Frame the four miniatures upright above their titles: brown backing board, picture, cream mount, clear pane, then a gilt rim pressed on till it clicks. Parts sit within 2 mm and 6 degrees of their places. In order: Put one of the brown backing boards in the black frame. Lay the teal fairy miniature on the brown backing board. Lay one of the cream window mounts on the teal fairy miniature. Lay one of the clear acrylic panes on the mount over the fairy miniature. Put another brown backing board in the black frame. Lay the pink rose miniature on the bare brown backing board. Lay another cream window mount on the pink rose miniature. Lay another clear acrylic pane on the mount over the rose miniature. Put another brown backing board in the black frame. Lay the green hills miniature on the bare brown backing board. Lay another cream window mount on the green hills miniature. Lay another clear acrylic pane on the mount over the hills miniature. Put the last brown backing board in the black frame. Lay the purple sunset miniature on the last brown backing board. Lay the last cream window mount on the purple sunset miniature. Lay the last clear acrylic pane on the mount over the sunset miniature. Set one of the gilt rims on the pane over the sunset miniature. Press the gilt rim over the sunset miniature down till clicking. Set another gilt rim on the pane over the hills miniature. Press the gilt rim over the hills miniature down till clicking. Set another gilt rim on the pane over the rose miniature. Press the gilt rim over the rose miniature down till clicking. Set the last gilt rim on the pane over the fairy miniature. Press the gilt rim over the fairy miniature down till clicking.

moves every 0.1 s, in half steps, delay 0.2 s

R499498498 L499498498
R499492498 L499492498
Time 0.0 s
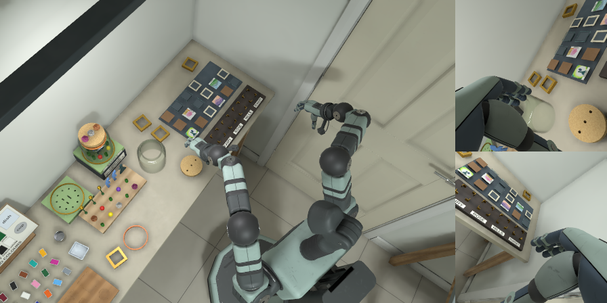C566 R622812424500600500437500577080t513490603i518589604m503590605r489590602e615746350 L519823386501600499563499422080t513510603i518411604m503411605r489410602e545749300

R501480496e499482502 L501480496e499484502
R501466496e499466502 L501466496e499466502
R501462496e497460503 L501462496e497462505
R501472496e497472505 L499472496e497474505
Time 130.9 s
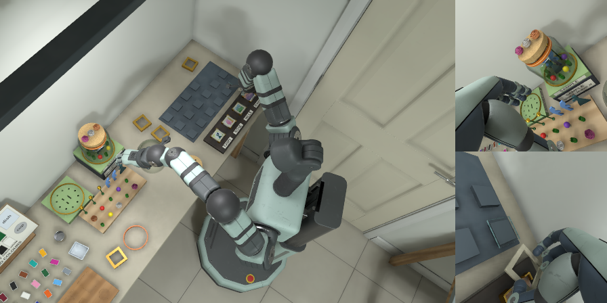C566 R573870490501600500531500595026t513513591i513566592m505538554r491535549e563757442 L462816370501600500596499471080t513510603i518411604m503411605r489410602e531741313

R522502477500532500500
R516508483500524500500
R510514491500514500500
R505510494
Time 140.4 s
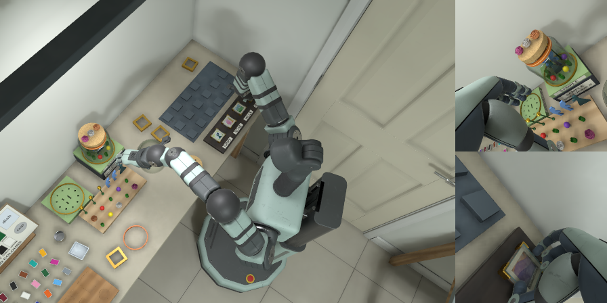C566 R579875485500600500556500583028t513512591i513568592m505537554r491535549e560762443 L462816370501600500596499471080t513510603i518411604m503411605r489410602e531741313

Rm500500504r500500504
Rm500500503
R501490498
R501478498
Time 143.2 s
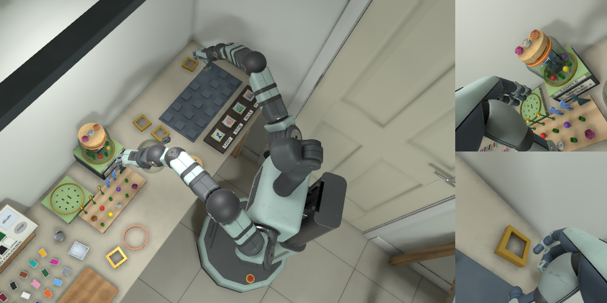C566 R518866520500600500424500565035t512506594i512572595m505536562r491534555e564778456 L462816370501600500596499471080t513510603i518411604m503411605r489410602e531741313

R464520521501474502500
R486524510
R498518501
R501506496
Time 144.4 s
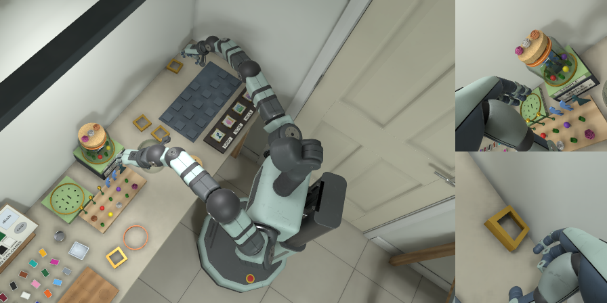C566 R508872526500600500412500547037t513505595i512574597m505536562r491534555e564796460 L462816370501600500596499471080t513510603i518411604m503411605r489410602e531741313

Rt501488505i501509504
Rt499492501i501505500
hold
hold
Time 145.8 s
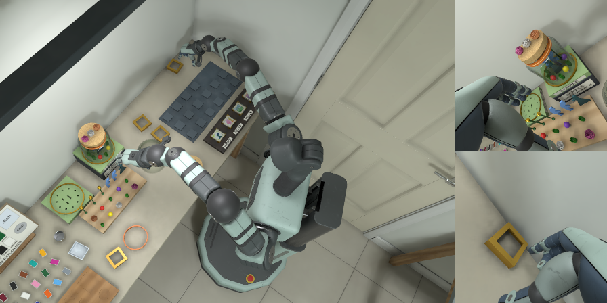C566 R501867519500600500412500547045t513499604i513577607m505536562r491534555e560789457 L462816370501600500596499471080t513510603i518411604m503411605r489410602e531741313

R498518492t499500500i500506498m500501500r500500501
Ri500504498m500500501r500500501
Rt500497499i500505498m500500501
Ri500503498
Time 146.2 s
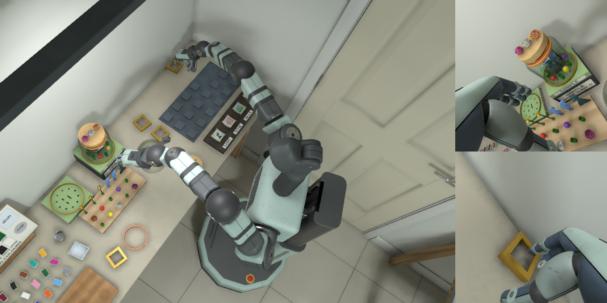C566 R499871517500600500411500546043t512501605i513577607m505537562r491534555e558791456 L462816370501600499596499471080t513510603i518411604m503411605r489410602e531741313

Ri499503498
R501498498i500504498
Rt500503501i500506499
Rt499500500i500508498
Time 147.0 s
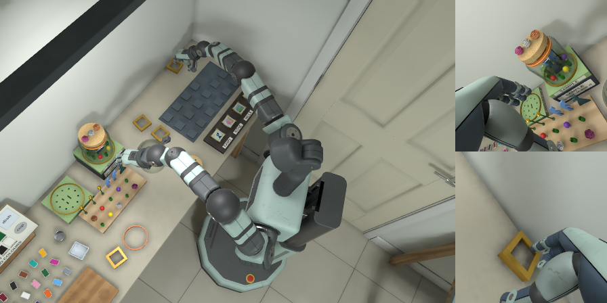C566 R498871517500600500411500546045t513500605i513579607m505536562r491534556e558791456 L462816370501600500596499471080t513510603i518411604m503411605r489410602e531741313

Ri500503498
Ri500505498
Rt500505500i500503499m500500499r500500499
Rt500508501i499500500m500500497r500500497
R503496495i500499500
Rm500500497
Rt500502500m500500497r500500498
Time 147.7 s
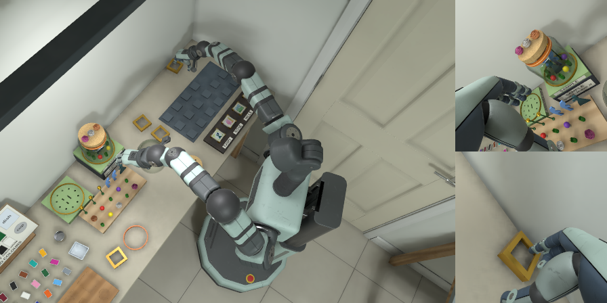C566 R498871517500600500411500546039t513505605i512577607m505537560r491534554e558791456 L462816370501600500596499471080t513510603i518411604m503411605r489410602e531741313

Rr500500498
Rt500492499i500505498m500500504r500500503
Rt500493499
R501500498t500493500i500503499
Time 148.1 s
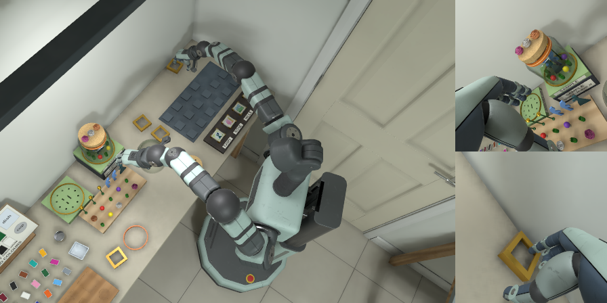C566 R499871517500600500411500546036t513507605i513577607m505537557r491534552e558791456 L462816370501600500596499471080t513510603i518411604m503411605r489410602e531741313

R503506497t500497500i500500499
R503512497i500499500
R503518495i500499500
R501520496
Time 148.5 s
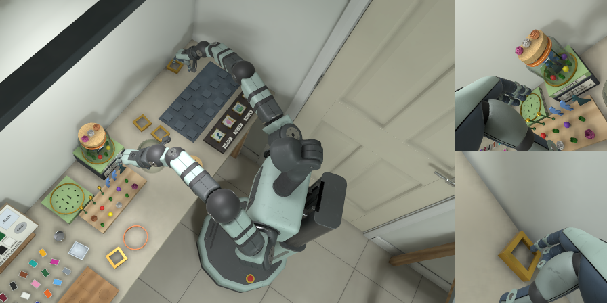C566 R499872517500600500411500546046t513499605i513580605m505537562r491534555e558792456 L462816370501600500596499471080t513510603i518411604m503411605r489410602e531741313

R505514496
R510506493
R519498488
R528496481
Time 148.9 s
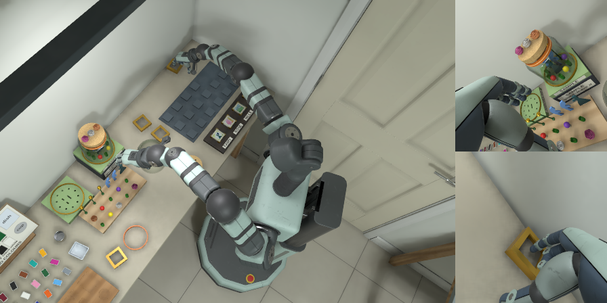C566 R499876517500600500411500546046t513499605i513579605m505537562r491534555e558794456 L462816370501600500596499471080t513510603i518411604m503411605r489410602e531741313

R534496480
R536498479
R532498480
R523498485
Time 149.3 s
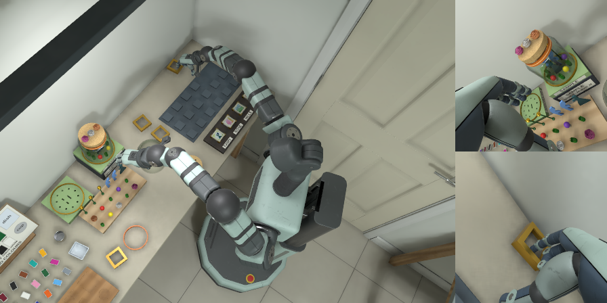C566 R505876514500600500411500546046t513499605i513579605m505537562r491534555e559787456 L462816370501600500596499471080t513510603i518411604m503411605r489410602e531741313

R514496490
hold
R501494498
R494488502
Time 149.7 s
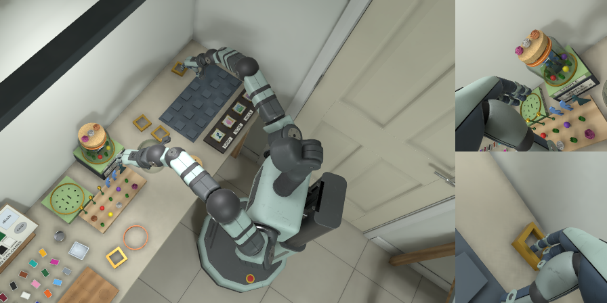C566 R509876512500600500411500546046t513499605i513579605m505537562r491534555e560784455 L462816370501600500596499471080t513510603i518411604m503411605r489410602e531741313

R487480506
R479474508
R470476513
R461486518
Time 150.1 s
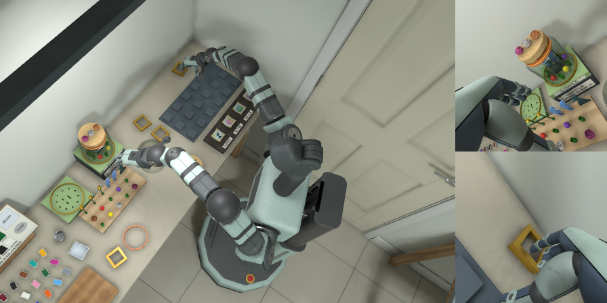C566 R507874513500600500411500546046t513499605i513579605m505537562r491534555e559784455 L462816370501600500596499471080t513510603i518411604m503411605r489410602e531741313

R460496520
R467498516
R479498508
hold
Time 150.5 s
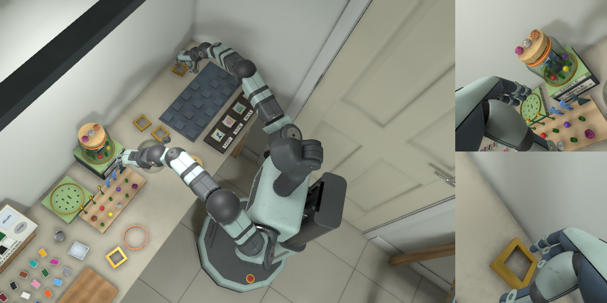C566 R499872517500600500411500546046t513499605i513579605m505537562r491534555e558792456 L462816370501600500596499471080t513510603i518411604m503411605r489410602e531741313

R501496498
hold
hold
R501510496
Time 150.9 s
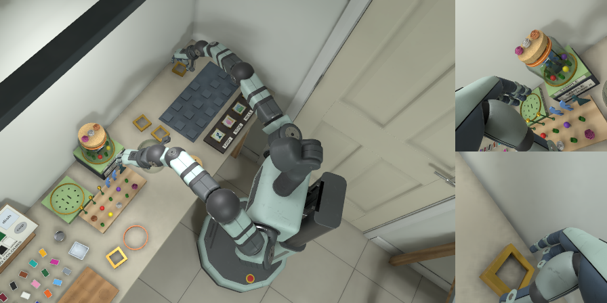C566 R497871518500600500411500546046t513499605i513579605m505537562r491534555e557794456 L462816370501600500596499471080t513510603i518411604m503411605r489410602e531741313

R503520495
R503524497500502500500
R503522497
R501512498
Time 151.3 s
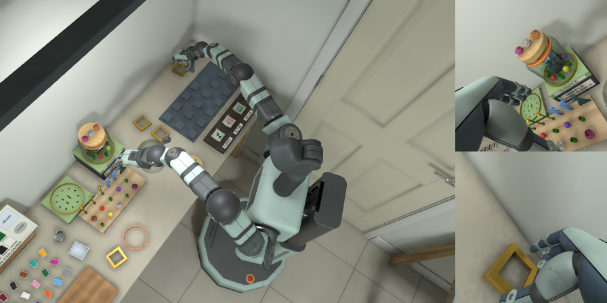C566 R497875518500600500411500546046t513499605i513579605m505537562r491534555e557797456 L462816370501600500596499471080t513510603i518411604m503411605r489410602e531741313

hold
hold
hold
Rt500502500i500497500
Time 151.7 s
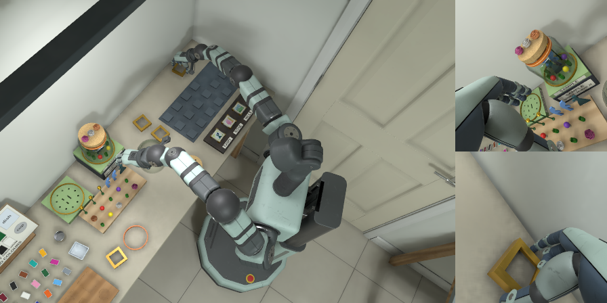C566 R497877518500600500412500547046t513499605i513579605m505537562r491534555e557799457 L462816370501600500596499471080t513510603i518411604m503411605r489410602e531741313

Rt500503500i500495500
Rt500503500i500495500
Rt500503500i500495500
Rt500503500i500495500
Ri500495500
Ri500497500
Rt500507500i500493500m500500498r500500498
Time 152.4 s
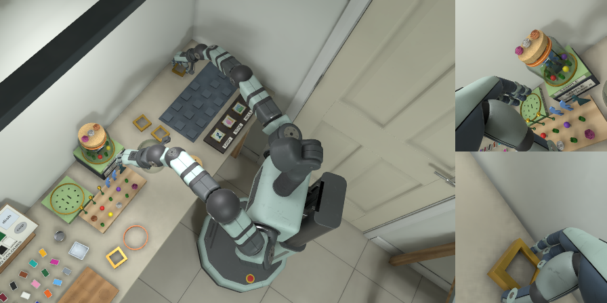C566 R497877518500600500412500547039t513503605i513572605m505537562r491534555e557799457 L462816370501600500596499471080t513510603i518411604m503411605r489410602e531741313

Rt501511500i501489500m500500497
Rr500500497
Rt501512500i501488499m500500497
Rt500512500r500500498
Rm500500497r500500498
Rr500500498
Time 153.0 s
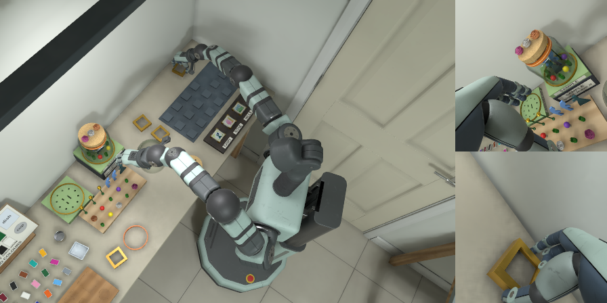C566 R497877518500600500412500547037t513504605i513571605m505537558r491534552e557799457 L462816370501600500596499471080t513510603i518411604m503411605r489410602e531741313

hold
R503490495m500500498r500501498
R503476495
R510456491
R527438484m500501498r500501498
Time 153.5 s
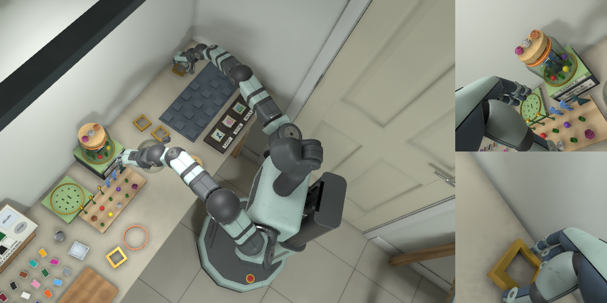C566 R497875518500600500412500547037t513504605i513571605m505537555r491535549e557797456 L462816370501600499596499471080t513510603i518411604m503411605r489410602e531741313

R555442475500502500500
R585466465500504500500
R604488457500504500500
R607498454499504498500
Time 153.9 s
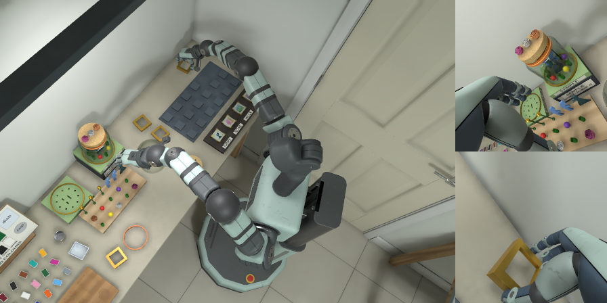C566 R507866514500600500412500548038t513504605i513571605m505538553r491536547e561778454 L462816370501600500596499471080t513510603i518411604m503411605r489410602e531741313

R607500454499504498500
R605500455499504498500
R605498455500504500500
R608498456500504500500
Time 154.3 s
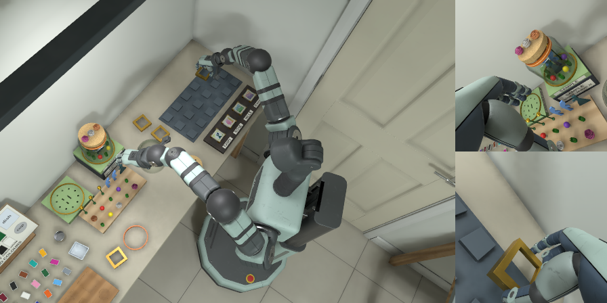C566 R530866505500600500414500551038t513504605i513571605m505538553r491536547e569766452 L462816370501600499596499471080t513510603i518411604m503411605r489410602e531741313

R608498456500506500500
R606498456
R606498456498504499500
R606498456498504499500
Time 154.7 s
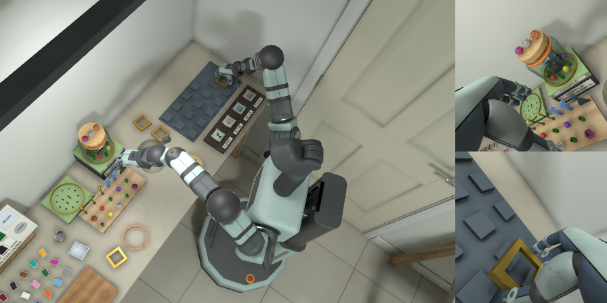C566 R552865496500600501416499554038t513504605i513571605m505538553r491536547e578759451 L462816370501600500596499471080t513510603i518411604m503411605r489410602e531741313

R602500458500504500500
R595504460500504500500e522508510
R575510470e508518514
R542516481499502498500
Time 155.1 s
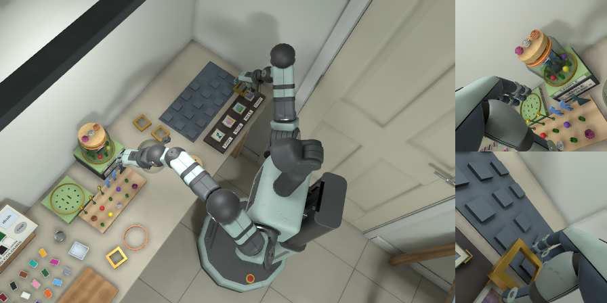C566 R574866487500600500418500557038t513504605i513571605m505538553r491536547e587758452 L462816370501600500596499471080t513510603i518411604m503411605r489410602e531741313

R518516491
hold
hold
R501498498
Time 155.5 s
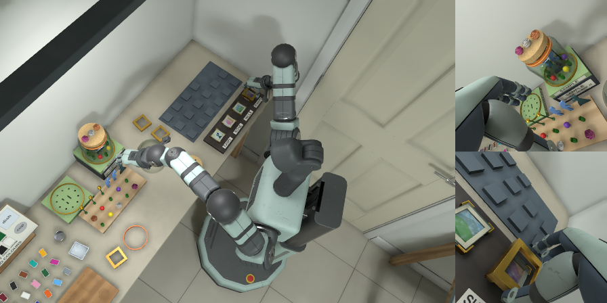C566 R580869485500600500418500557038t513504605i513571605m505538553r491536547e588761454 L462816370501600499596499471080t513510603i518411604m503411605r489410602e531742313

hold
hold
hold
R500500500
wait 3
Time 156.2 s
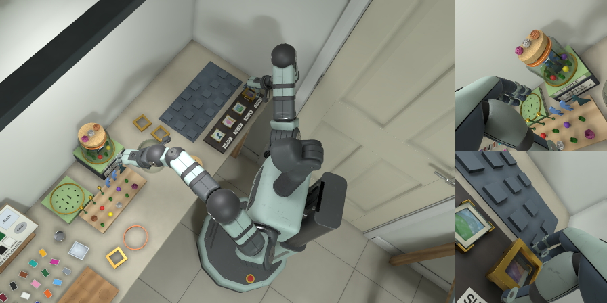C566 R579869485501600500418500557038t513504605i513571605m505538553r491536547e588761454 L462816370501600500596499471080t513510603i518411604m503411605r489410602e531742313

R501502498501500502500
R499504498
R499506498
R501508498
R501508498
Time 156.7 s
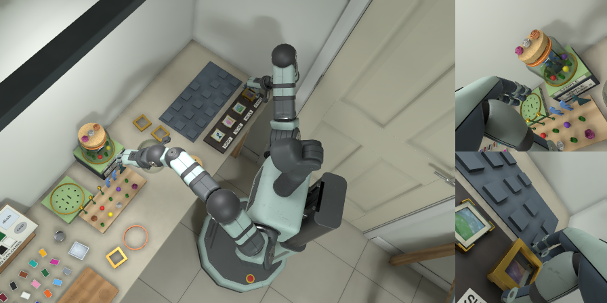C566 R579870485500600500418500557038t513504605i513571605m505538553r491536547e588762455 L462816370501600500596499471080t513510603i518411604m503411605r489410602e531742313

R501508498
R501508498
R501508498
R501504498
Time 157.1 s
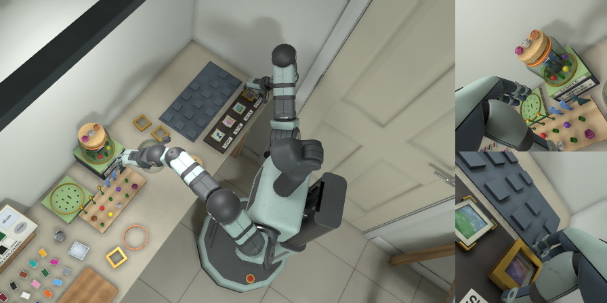C566 R579872485500600500418500557038t513504605i513571605m505538553r491536547e589764456 L462816370501600500596499471080t513510603i518411604m503411605r489410602e531742313

hold
R501498498
hold
Rt501509500i500492500
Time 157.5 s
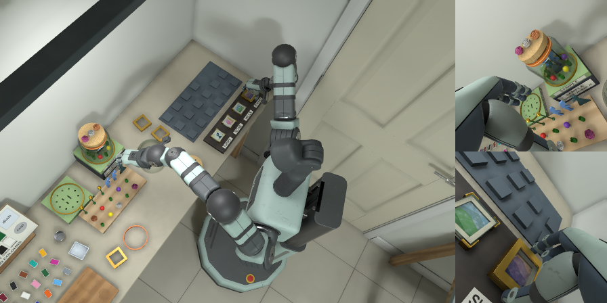C566 R579873485500600500418500557038t513504605i513571605m505538553r491536547e589764457 L462816370501600500596499471080t513510603i518411604m503411605r489410602e531742313

Rt500503500i500497500
Rt500499500i500501500
hold
Rt500499500i500501500
Rt500499500
Rt500497500i500503500
Rt500494500i500508500m500499503r500499502
Rt500495500m500499506r500499504
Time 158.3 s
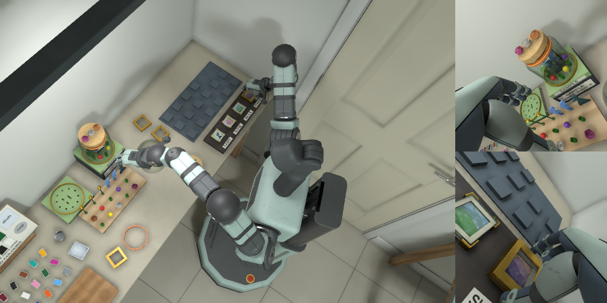C566 R579873485500600500418500557042t513501605i513574605m505538553r491536547e589764457 L462816370501600500596499471080t513510603i518411604m503411605r489410602e531742313

Rt500498500m500499506r500499504
Rt500501500m500500505r500499505
R501490498m500500504r500499504
R501482498r500499503
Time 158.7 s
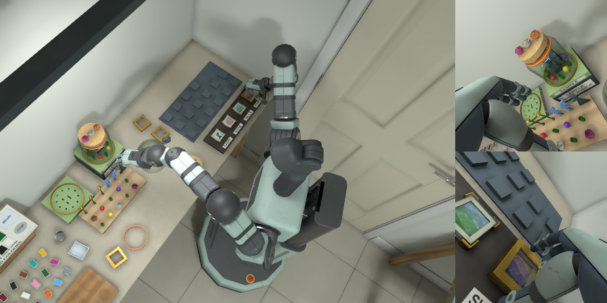C566 R579873485500600500418500557049t513497605i513581605m505536559r491534552e589764457 L462816370501600500596499471080t513510603i518411604m503411605r489410602e531742313

R501478498r500500502
R501480498
R501486498
hold
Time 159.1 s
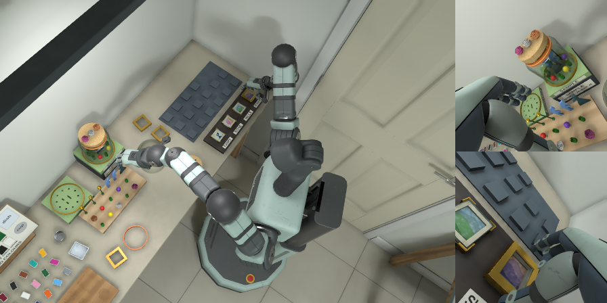C566 R579870485500600500418500557048t513497605i513581605m505536562r491534555e588762455 L462816370501600500596499471080t513510603i518411604m503411605r489410602e531742313

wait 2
Rt500503500i500496500
Rt500506500i500493500
Rt500509500i500490500
Rt500510500i500490500
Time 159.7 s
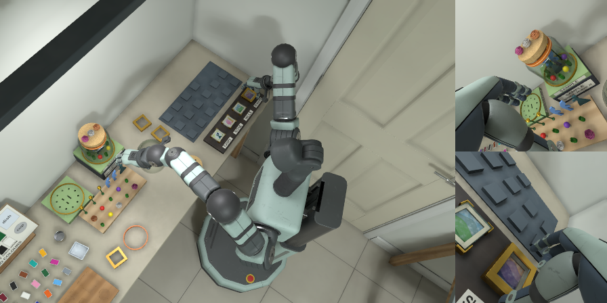C566 R579869485500600500418500557046t513499605i513578605m505536562r491534555e588761454 L462816370501600500596499471080t513510603i518411604m503411605r489410602e531742313

Rt500510500i500495500
Ri500495500
Rt500501500
Rt500502500i500497500
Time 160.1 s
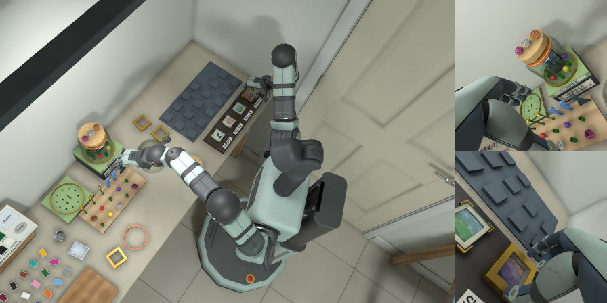C566 R579869485500600500418500557029t513511605i513569605m505536562r491534555e588761454 L462816370501600500596499471080t513510603i518411604m503411605r489410602e531742313

Rt501511498i501488498m500500499r500500499
Rt500500499i500499500m500500501r501500500
R501500498t500504500i500497500r501500500
R501504498t499496501i499505501m500500501r500500501
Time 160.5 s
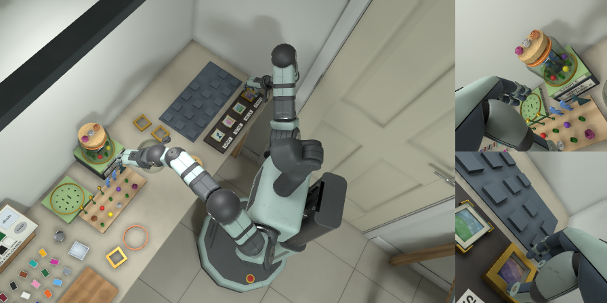C566 R579869485500600500418500557018t513517604i513560605m505536562r491534555e588761454 L462816370501600500596499471080t513510603i518411604m503411605r489410602e531742313

R501510498
R501514498
R501516496t500499500i500503500
R503524497t500499500
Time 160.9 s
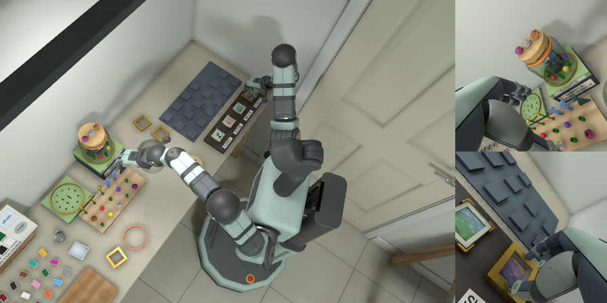C566 R579870485499600500418499557022t512515605i513563605m505536563r492534556e589762455 L462816370501600500596499471080t513510603i518411604m503411605r489410602e531742313

R503528497
R503532497t501499500i501504501
R503532497i500504500
Ri500505501
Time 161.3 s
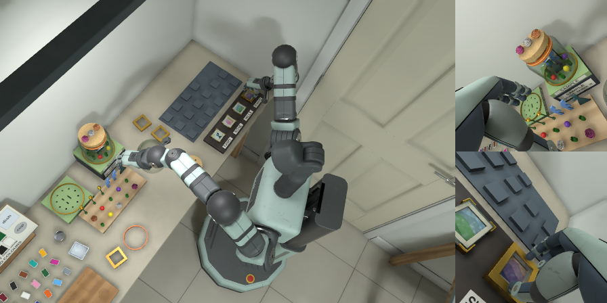C566 R579871485500600501418499557023t512514604i512563605m505536563r492534556e588763456 L462816369501600500596499471080t513510603i518411604m503411605r489410602e531742314

Ri501506501
R501504504500500500500
Rt502499501
Ri500506501
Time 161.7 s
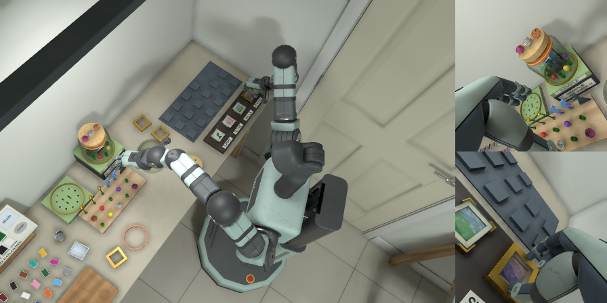C566 R579871485500600501418500557023t512514604i513564605m505536563r492534556e588763455 L462816369501600500596499471080t513510603i518411604m503411605r489410602e531742314

R503504497t500502500i500499500
Ri500497500 L503498495
R503502497t500503500
R501500498
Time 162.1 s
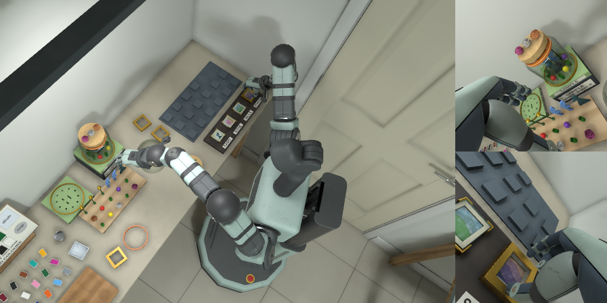C566 R579871486500600501418500557027t513512604i513567606m505536563r492534556e588762455 L462816370501600500596499471080t513510603i518411604m503411605r489410602e531742313

R501498498t500504500i500497499
R501494496t500513499i500487498m500500498r500500498
R503486495501500502500t499501500i499500500m500501500r500500499
R504482493
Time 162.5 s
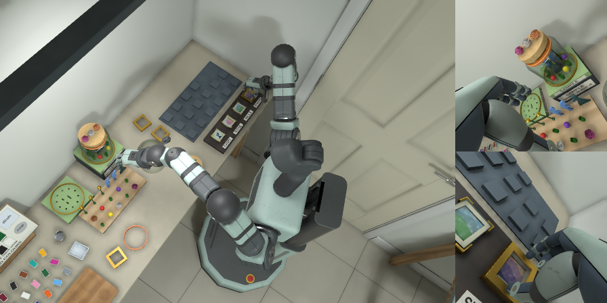C566 R579870486500600501418500557019t513517604i513561605m505536562r492534555e588762455 L462816370501600499596499471080t513510603i518411604m503411605r489410602e531742313

R504482493498500501500m500500501r500500501
R503488495t500497500
R501494498
hold
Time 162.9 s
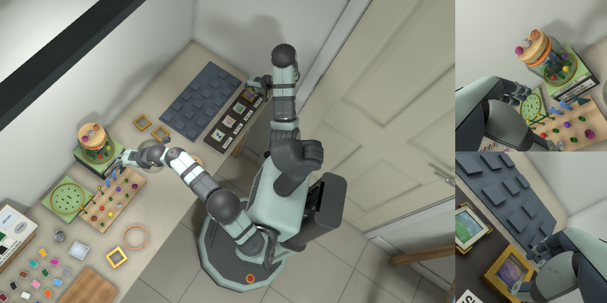C566 R579867485500600500418500557024t512514604i512565605m505537563r492534555e588760453 L462816370501600500596499471080t513510603i518411604m503411605r489410602e531742313

hold
R491492492500496500500t500499500i500501500
R479486485500492500500t500496500i500504500
R454488472500482500500t500492500i500508500
R432494459501472502500t500490500i500510500
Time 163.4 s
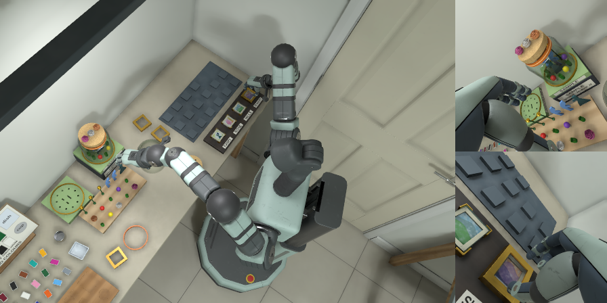C566 R578866484500600500417500556025t512514604i512565605m505537563r492534556e586759452 L462816370501600499596499471080t513510603i518411604m503411605r489410602e531742313

R417498451500464500500t500489500i500511500
R410500449500460500500t500490500i500509500
R405498446500460500500
R405498445500460500500
